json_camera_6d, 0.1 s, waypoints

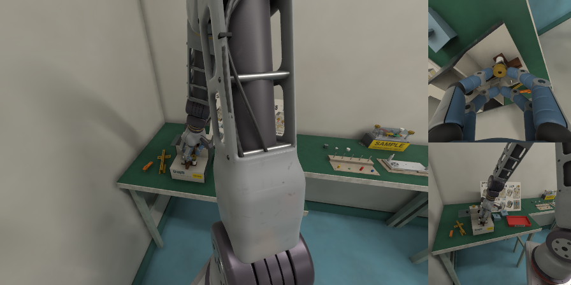R -100 43 705, -22 65 73, -66 45 -60, 22, tips 19 -19 146, 18 20 147, -18 7 143, -18 -8 143. Base. Head -50 37. Camera 1388, 0 -80 -60
{"arm": {"position": [-0.100, 0.043, 0.705], "rotation": [0.717, 0.612, -0.332, -0.663, 0.452, -0.597], "gripper": 0.022, "thumb": [0.019, -0.019, 0.146], "index": [0.018, 0.020, 0.147], "middle": [-0.018, 0.007, 0.143], "ring": [-0.018, -0.008, 0.143]}, "base": [0.000, 0.000, 0.000], "head": [-0.881, 0.642]}

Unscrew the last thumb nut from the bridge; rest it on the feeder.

{"arm": {"position": [-0.096, 0.041, 0.706], "rotation": [0.457, 0.736, -0.499, -0.879, 0.289, -0.379], "gripper": 0.027, "thumb": [0.019, -0.022, 0.146], "index": [0.018, 0.022, 0.147], "middle": [-0.018, 0.010, 0.143], "ring": [-0.018, -0.011, 0.142]}, "base": [0.000, 0.000, 0.000], "head": [-0.865, 0.644]}
